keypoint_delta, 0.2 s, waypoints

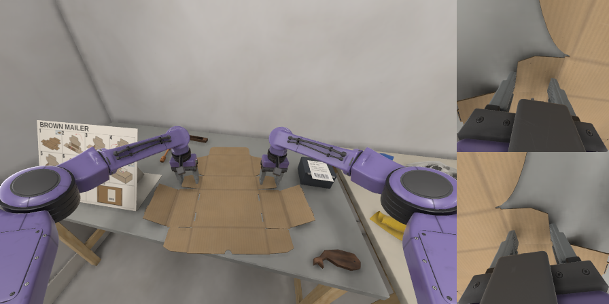R 173 503 479, -5 100 0, 100 5 -1, 58. L -167 502 484, 5 100 0, 100 -5 -1, 58. Base. Head 0 36. Camera 529, 0 59 81, 100 0 0

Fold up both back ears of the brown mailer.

R475460500499499500490502500 L526460499498499499508501500 B500500500
